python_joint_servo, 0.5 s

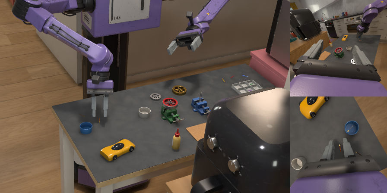R joints -60 122 -134 108 52 71 57, 570 -327 45, 42 -18 -89, -38 -93 0, 30. L joints 130 57 35 135 -60 33 115, 488 54 201, 62 -78 -7, -72 -54 -43, 94. Torso joints 661. Camera 1895 -910 1092, -72 42 -55, 46 88 7
right.servo_j([-1.048, 2.135, -2.331, 1.880, 0.912, 1.231, 1.000])
right.gripper.move(0.030)
left.servo_j([2.277, 0.988, 0.619, 2.357, -1.051, 0.577, 2.000])
left.gripper.move(0.094)
torso.move(0.661)

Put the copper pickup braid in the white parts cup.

right.servo_j([-1.102, 2.149, -2.333, 1.866, 0.880, 1.196, 1.057])
right.gripper.move(0.010)
